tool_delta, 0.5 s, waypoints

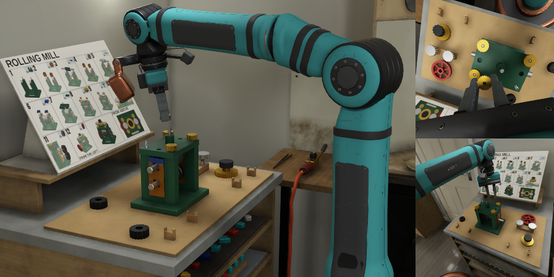R -106 353 1505, 17 98 8, 7 7 -99, 23. Camera 576, 0 27 96, 100 0 0

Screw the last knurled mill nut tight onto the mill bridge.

R450564513500505462477
